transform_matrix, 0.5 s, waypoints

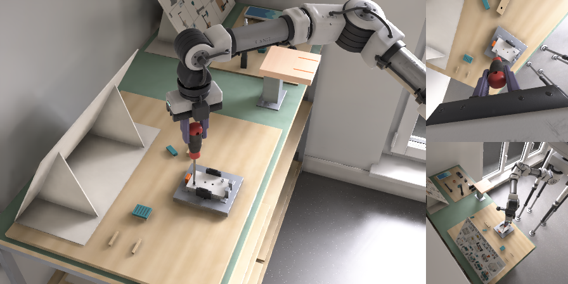R 825 57 1067, 2 2 -100, -72 -69 -3, 31. Base. Camera 500 813 1841, 25 -67 -70, -94 -34 0
matrix: 0.694 -0.720 0.017 0.825 -0.720 -0.694 0.020 0.057 -0.003 -0.026 -1.000 1.067; gripper: 0.031
base: 0.000 0.000 0.000

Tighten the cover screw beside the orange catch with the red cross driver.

matrix: 0.199 -0.980 0.011 0.827 -0.980 -0.199 0.008 0.059 -0.006 -0.012 -1.000 1.065; gripper: 0.021
